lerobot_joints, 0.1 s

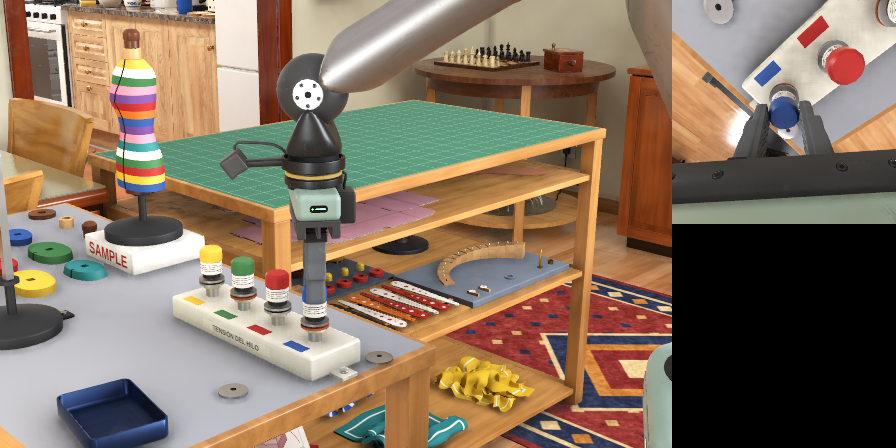R joints -30 22 -17 102 8 57 166, 514 137 95, 0 0 -100, 40 -92 0, 28. Torso joints 392. Base. Camera 207 1084 465, 27 -92 -29, -96 -28 0
{"j1.pos": -29.9, "j2.pos": 21.7, "j3.pos": -17.2, "j4.pos": 102.4, "j5.pos": 7.7, "j6.pos": 56.9, "j7.pos": 166.4, "grip.pos": 25, "t1.pos": 392.2, "forward.pos": 0.0, "left.pos": 0.0, "turn_left.pos": 0.0}

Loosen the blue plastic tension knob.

{"j1.pos": -29.0, "j2.pos": 21.6, "j3.pos": -16.0, "j4.pos": 102.4, "j5.pos": 7.1, "j6.pos": 56.9, "j7.pos": 161.1, "grip.pos": 0, "t1.pos": 392.2, "forward.pos": 0.0, "left.pos": 0.1, "turn_left.pos": 0.0}
